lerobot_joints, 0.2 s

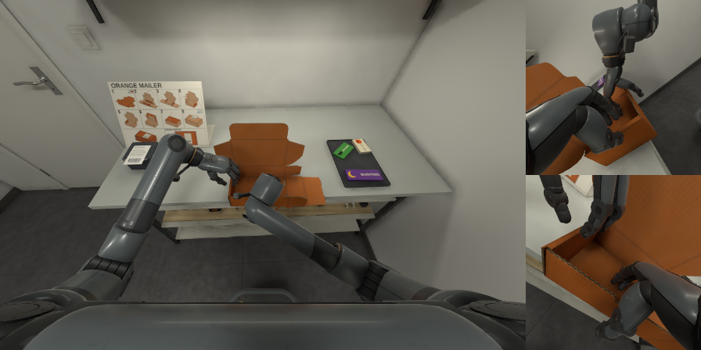R joints 15 15 -52 107 -5 -87 60, 473 2 843, -10 1 -99, 99 -2 -10, 77, tips 17 0 123, 28 94 125, 6 92 124, -17 94 121. L joints 16 28 -10 107 77 -88 -56, 504 126 917, 1 -23 -97, -3 97 -23, 21, tips 17 -28 123, 25 -66 124, 6 -65 124, -14 -66 121. Torso joints 697. Base. Head 0 52. Camera 122 0 1445, 62 0 -79, 0 -100 0
{"right_j1.pos": 15.5, "right_j2.pos": 15.1, "right_j3.pos": -52.4, "right_j4.pos": 106.9, "right_j5.pos": -5.2, "right_j6.pos": -87.2, "right_j7.pos": 59.6, "right_grip.pos": 80, "right_thumb_x.pos": 16.7, "right_thumb_y.pos": -0.3, "right_thumb_z.pos": 123.3, "right_index_x.pos": 27.9, "right_index_y.pos": 94.0, "right_index_z.pos": 124.8, "right_middle_x.pos": 5.6, "right_middle_y.pos": 91.9, "right_middle_z.pos": 124.1, "right_ring_x.pos": -16.8, "right_ring_y.pos": 93.7, "right_ring_z.pos": 121.3, "left_j1.pos": 15.9, "left_j2.pos": 27.9, "left_j3.pos": -9.9, "left_j4.pos": 106.8, "left_j5.pos": 77.4, "left_j6.pos": -88.4, "left_j7.pos": -55.7, "left_grip.pos": 22, "left_thumb_x.pos": 16.8, "left_thumb_y.pos": -28.0, "left_thumb_z.pos": 123.1, "left_index_x.pos": 25.2, "left_index_y.pos": -65.9, "left_index_z.pos": 124.2, "left_middle_x.pos": 5.6, "left_middle_y.pos": -65.2, "left_middle_z.pos": 124.3, "left_ring_x.pos": -14.3, "left_ring_y.pos": -65.7, "left_ring_z.pos": 121.1, "t1.pos": 696.8, "forward.pos": 0.0, "left.pos": 0.0, "turn_left.pos": 0.0, "pan.pos": -0.1, "tilt.pos": 52.0}

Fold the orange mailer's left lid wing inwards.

{"right_j1.pos": 15.7, "right_j2.pos": 14.7, "right_j3.pos": -52.1, "right_j4.pos": 105.5, "right_j5.pos": -3.6, "right_j6.pos": -87.2, "right_j7.pos": 59.1, "right_grip.pos": 84, "right_thumb_x.pos": 16.8, "right_thumb_y.pos": -0.3, "right_thumb_z.pos": 123.7, "right_index_x.pos": 27.8, "right_index_y.pos": 97.0, "right_index_z.pos": 124.7, "right_middle_x.pos": 5.6, "right_middle_y.pos": 97.2, "right_middle_z.pos": 125.8, "right_ring_x.pos": -16.9, "right_ring_y.pos": 94.3, "right_ring_z.pos": 121.3, "left_j1.pos": 11.7, "left_j2.pos": 26.9, "left_j3.pos": -2.7, "left_j4.pos": 106.5, "left_j5.pos": 83.3, "left_j6.pos": -87.0, "left_j7.pos": -59.2, "left_grip.pos": 18, "left_thumb_x.pos": 16.8, "left_thumb_y.pos": -30.4, "left_thumb_z.pos": 123.6, "left_index_x.pos": 25.2, "left_index_y.pos": -64.6, "left_index_z.pos": 124.7, "left_middle_x.pos": 5.6, "left_middle_y.pos": -65.1, "left_middle_z.pos": 124.5, "left_ring_x.pos": -14.2, "left_ring_y.pos": -64.1, "left_ring_z.pos": 121.1, "t1.pos": 696.0, "forward.pos": 0.0, "left.pos": 0.0, "turn_left.pos": 0.0, "pan.pos": -0.1, "tilt.pos": 52.0}
